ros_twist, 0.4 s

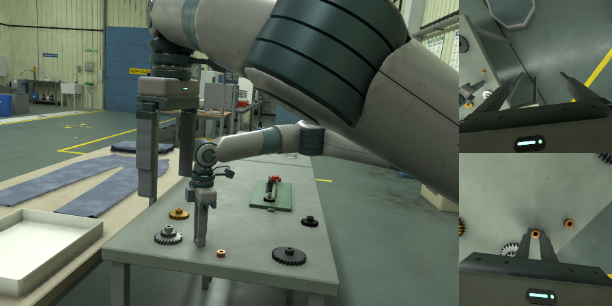R 745 -181 14, -1 0 -100, -62 79 0, 21. L 661 196 303, 0 0 -100, 0 100 0, 128. Base. Camera 391 726 471, 29 -94 -20, -95 -31 7

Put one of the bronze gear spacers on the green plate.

right_twist: {linear: {x: -0.002, y: 0.000, z: 0.078}, angular: {x: 0.00, y: 0.00, z: 0.00}}
right_gripper: {position: 0.000}
left_twist: {linear: {x: 0.000, y: 0.000, z: 0.000}, angular: {x: 0.00, y: 0.00, z: 0.00}}
left_gripper: {position: 0.128}
cmd_vel: {linear: {x: 0.000, y: 0.000}, angular: {z: 0.000}}
